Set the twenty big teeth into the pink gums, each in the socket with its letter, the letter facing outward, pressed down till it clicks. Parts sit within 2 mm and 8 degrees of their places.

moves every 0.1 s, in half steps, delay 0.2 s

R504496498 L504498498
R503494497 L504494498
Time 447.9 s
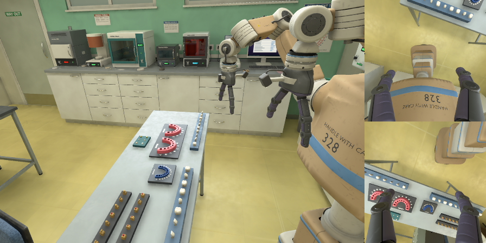C527 R540586459500600500516500401126t500426646i500574647e593509477 L559562365500600500484500599126t500575646i500426647e608501320

R503484497e498486496 L503484497e501488502
R504470498e498470496 L503472497e500472500
R504458498e499458498 L505460496e498462501
R504450498e500452494 L504450498e499458503
R504444498e501450491 L504446498e502458504
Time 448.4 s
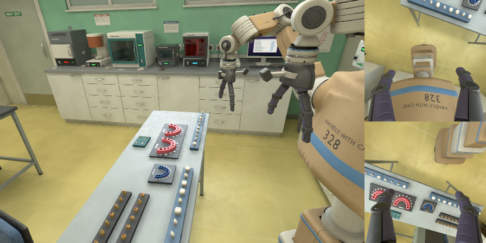C527 R540581459500600500516500401126t500426646i500574647e593503477 L560557365500600500484500599126t500575646i500426647e609495320

R501446497e501452493 L503448497e502460504
R501452497e498456496 L503452497e499460503
R503458497e497458499 L503456497e497462503
R504456498e499458498 L504458498e497460503
R504456498e499458498 L504458498e497460503
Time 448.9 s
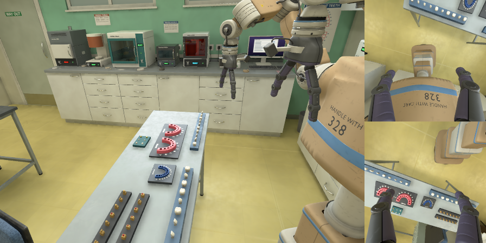C527 R540568459500600500516500401126t500426646i500574647e594490475 L559544365500600500484500599126t500575646i500426647e610484320

R504454498e497458499 L503456497e499460503
R504456498e497460499 L503458497e497462503
R503460497e497460499 L504460498e497462503
R503460497e497460499 L504460498e497462503
R504456498e497458499 L503458497e499460503
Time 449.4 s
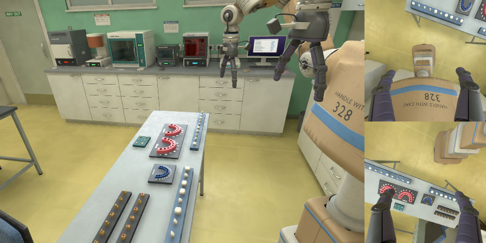C527 R540557459500600500516500401126t500426646i500574647e594479475 L559533365500600500484500599126t500575646i500426647e610472320

R504456498e497458499 L504456498e498460501
R503462497e496460500 L504462498e496460502
R503472497e493468503 L503474497e494466500
Re494482502 L503486497e494482502
hold
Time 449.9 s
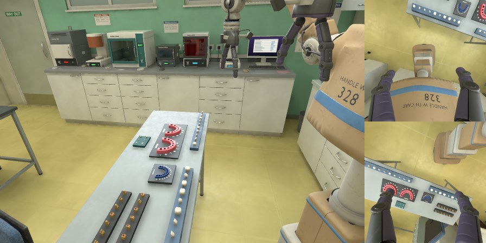C527 R540547459500600500515500401126t500426646i500574647e594468475 L559523365500600500484500599126t500575646i500426647e610461320

R504496498
hold
hold
hold
R501498497
R497500499499500503500
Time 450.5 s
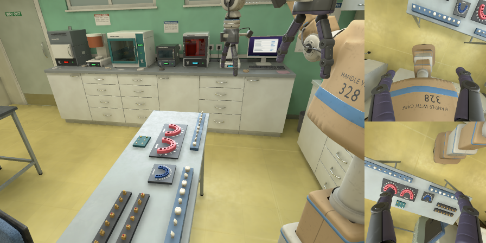C527 R540547459500600500516500401126t500426646i500574647e594468475 L559523365500600500484500599126t500575646i500426647e610461319

R491504499494500507500
R486508502490500508500
R477512503488502512500
R471516503486502514500
R464520502484504518500
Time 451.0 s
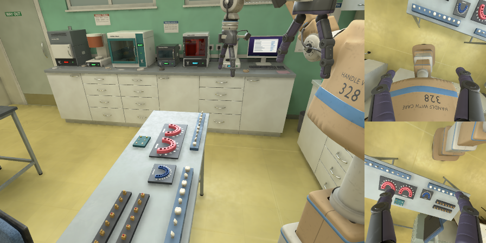C527 R536549459495600494515494401126t500426646i500574647e594471480 L559523365500600500484500599126t500575646i500426647e610461319

R458524503481506521500e499558555
R451526503478508525500
R448530505474510526500
R441534505473514529500
R441538503471518529500e504598550
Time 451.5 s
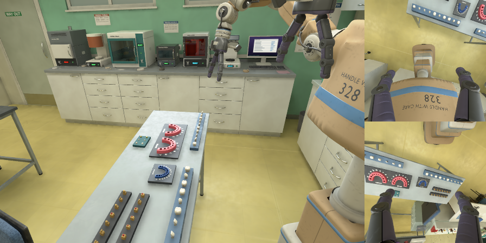C527 R523557460475594475512478403126t500426646i500574647e594486493 L559523365500600500484500599126t500575646i500426647e610461319

R438540502471522529500e502614547
R436544503469528528500
R437548505468532527500
R439554504467536525500
R442560502466540523500
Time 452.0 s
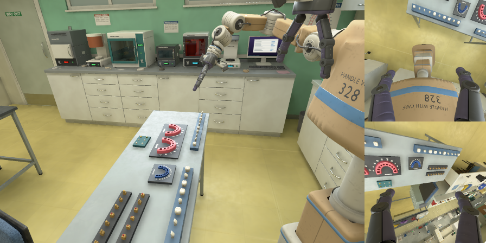C527 R504569462447575460500453412126t500426646i500574647e596515504 L559523365500600500484500599126t500575646i500426647e610461319

R448568500466544517500e508650488
R455576495464546513500e507648471
R462586488466548506500e508640458
R473592481465550499500e508634442
R480596474465552495500e508628427
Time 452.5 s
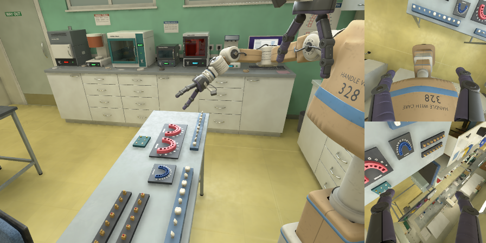C527 R490588462424555466477427436126t500426646i500574647e597552499 L559523365500600500484500599126t500575646i500426647e610461319

R485590474464556491500e508616416
R488582481459566485500e504604405
R496576491455576480500e499590400
R509578490450582473500e496578393
R523576488446586469500e491564391
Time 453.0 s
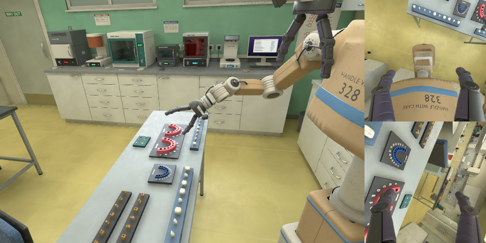C527 R485613458418556491445417489126t500426646i500574647e599581477 L559523365500600500484500599126t500575646i500426647e610461319

R529560497444592465500
R528536514443598468500
R525514529443604472500
R525498529446600475500e445492456
R528492521449596476500e444484469
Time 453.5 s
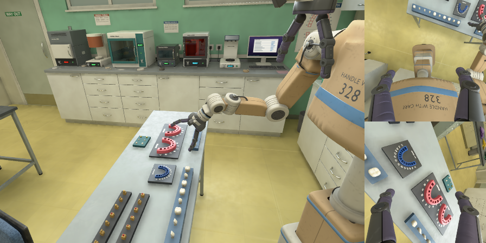C527 R492628461442580517454451574126t500426646i500574647e593592452 L559523365500600500484500599126t500575646i500426647e610461320

R530488509454586478500
R528486495459574480500
R526486485465562480500
R523486482471550482500
R518488481477538486500
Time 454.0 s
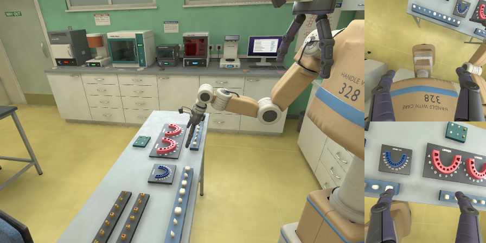C527 R499627462472595511515493599126t500426646i500574647e581588444 L559523365500600500484500599126t500575646i500426647e610461319

R514490486485524491500
R508490492493514494500
hold
hold
hold
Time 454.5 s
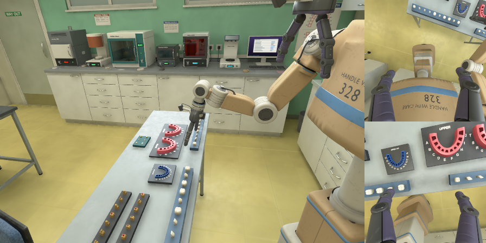C527 R502625459481598504536503593126t500426646i500574647e577587442 L559523365500600500484500599126t500575646i500426647e610461320

hold
hold
R506494498
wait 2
R503496497
hold
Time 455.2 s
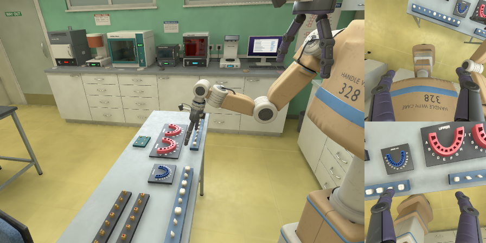C527 R502625458481598504536503593126t500426646i500574647e578587443 L559523365500600500484500599126t500575646i500426647e610461319

hold
B500498506
B500493517
B500488531
B500483544
B500478555
B500474564
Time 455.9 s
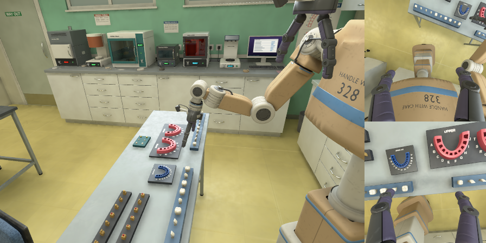C527 R496625453481598503529503596126t500426646i500574647e570587442 L559523364500600500478500597126t500575646i500426647e613461323

B500472570
B501471573
B501471574
B501472572
B500474567
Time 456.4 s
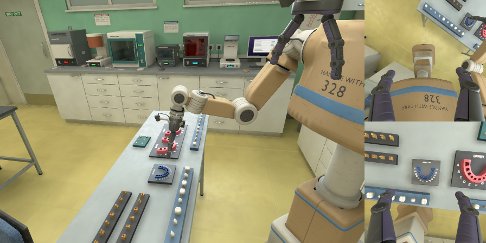C527 R475625431481598498505503600126t500426646i500574647e549587439 L558523360500600500454500589126t500575646i500426647e621461334

B500477557
B500481547
B500487532
B500493519
hold
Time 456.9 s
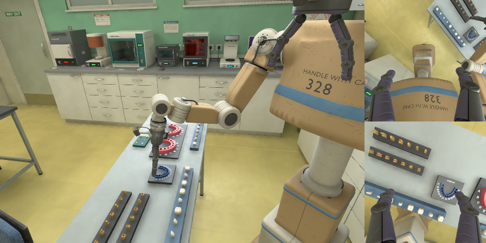C527 R462625408482598494483503599126t500426646i500574647e534587432 L558523357500600500436500577126t500575646i500426647e625460343

hold
hold
hold
hold
hold
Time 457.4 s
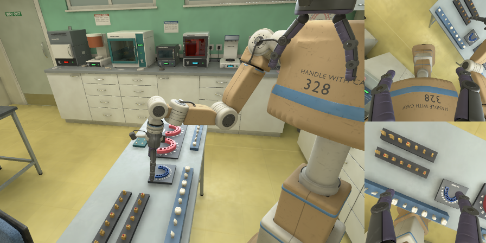C527 R461625406482598494481503598126t500426646i500574647e533587432 L559523356500600500435500576126t500575646i500426647e625461344

hold
hold
R506500515500506500500t500511500i500490500
R508504534499516498500t500512500i500488500
R511508563497528497500t500511500i500489500
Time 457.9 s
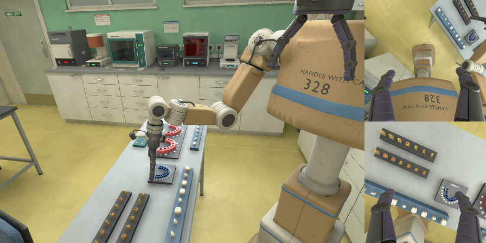C527 R461625406482598493482503598126t500426646i500573647e534587432 L559523356500600500435500576126t500575646i500426647e625461344

R517512586494538496500t500507499i500490499
R526518608494548496500t500506500i500489500
R532520623494556496500t500505500i500489500
R537520625494558496500t500506500i500488500
R544522625493560494500t500507500i500489500
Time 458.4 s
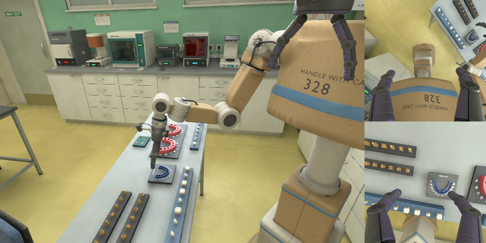C527 R465629428483598495515508598095t500442646i500554647e541591442 L558523356500600500435500576126t500575646i500426647e625461344

R547522623492560497500t500508500i500489500
R551524622493560499500t500508500i500488500
R557524621493560499500t500508500i500488500
R562522617493560499500t500508500i500488500
R568522615494560500500t500508500i500488500
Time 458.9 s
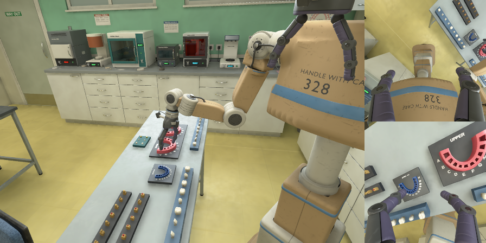C527 R477636461483598496565515575067t500454646i500537647e551595449 L559523356500600500435500576126t500575646i500426647e625461344

R567522608494558502500t500511500i500487500
R570524605494560502500t500512500i500488500
R572522600494560502500t500512500i500494500
R573514591494556502500t500513500i500495500
R565504577495548504500t500512500
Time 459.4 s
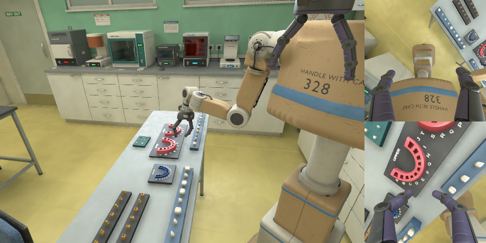C527 R494642492479598498594521528033t500469646i500519647e555596449 L559523356500600500435500576126t500575646i500426647e625461344

R554502562497540503500t500506498i500488496
R544506549499534503500t500504500i500499500
R534512534500524500500
R524514520500516500500
R514512512500508500500
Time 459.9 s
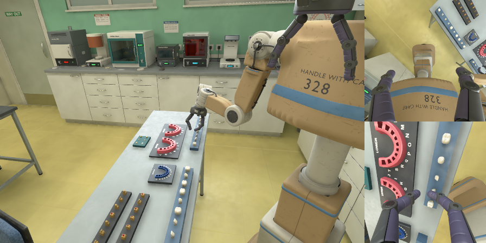C527 R509645509475597503596525489013t500482646i500512646e553595451 L559523356500600500435500576126t500575646i500426647e625461344

R509508507500504500500i500501500
R506504504 L504498500
hold
R502498499500502500500
hold
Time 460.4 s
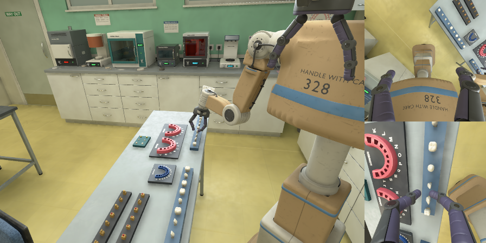C527 R511648512475597504595525484016t500483646i500516647e551595451 L558523356500600500435500576126t500575646i500426647e625461344

hold
R506508504
R509520507503502501500
R508528503
R504530500
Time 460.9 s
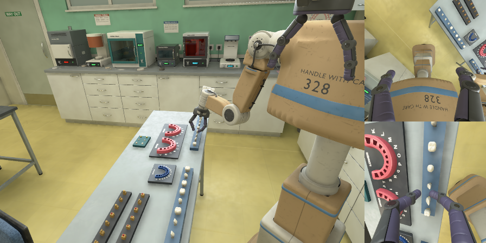C527 R512650513476597504595525483016t500483646i500516647e549594450 L559523356500600500435500576126t500575646i500426647e625461344

R503522501
R504512500
hold
hold
hold
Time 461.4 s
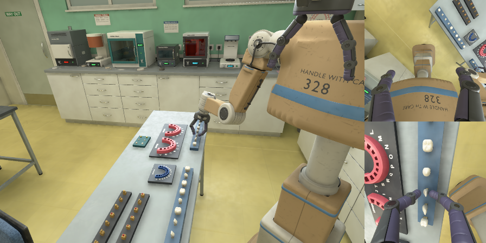C527 R512656513475597505595525482016t500483646i500516647e546593448 L558523356500600500435500576126t500575646i500426647e625461344

Rt500506500i500495500
R502498499
Rt500506500i500494500
Rt500506500i500494500
Rt500502499i500499499
Rt500511494i500484492
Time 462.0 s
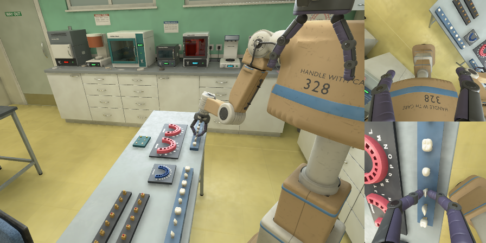C527 R512656513475597505595525482005t500489647i500511647e546593448 L558523356500600500435500576126t500575646i500426647e625461344

Rt500520488i500470481
Rt500527483i500461473
R503494501t500525484i500462474
R502482499t500525485i500463475
R500468500
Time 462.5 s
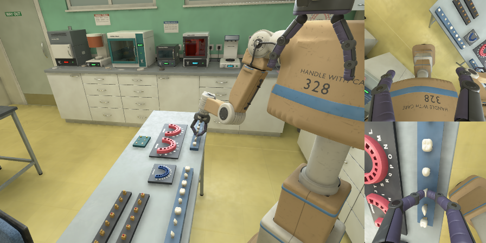C527 R512656513475597505595525482000t500492645i500509646e546593448 L558523356500600500435500576126t500575646i500426647e625461344

R492456508500502500500
R479450517500504500500
R457444531498506501500
R436446544498510501500
R424462551498512501500
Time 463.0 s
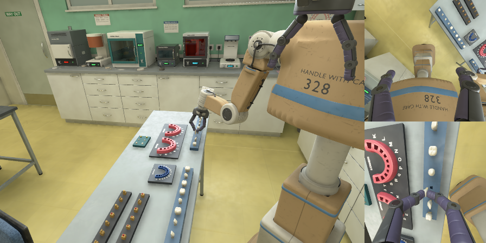C527 R508647516476597506595525480000t500492645i500509646e549593455 L559523356500600500435500576126t500575646i500426647e625461344

R424484551500512500500e434460545
R434496545501510502500
R447500535502508504500
R463502524501506502500
R477504516501504502500
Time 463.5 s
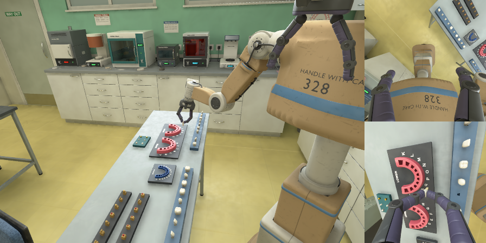C527 R489641529477597507592524471000t500492645i500509646e534583468 L558523356500600500435500576126t500575646i500426647e625461343

R487504510
R493504505501502502500
hold
hold
hold
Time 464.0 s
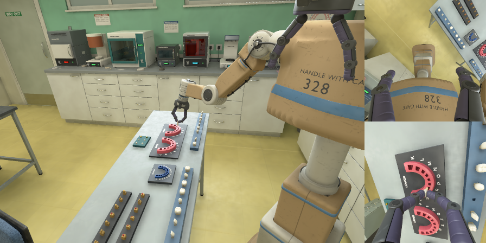C527 R483643532476597508591525468000t500492645i500509646e530579471 L559523356500600500435500576126t500575646i500426647e625460344

hold
R504504500502498499500
R504512500
R504520500
R504522500
R504516500
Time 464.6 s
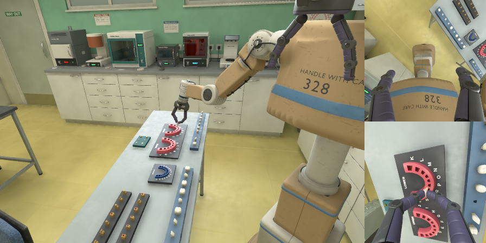C527 R484646532477597509592525469000t500492645i500509646e529579470 L558523356500600500435500576126t500575646i500426647e625461344

R504508498
hold
hold
hold
hold
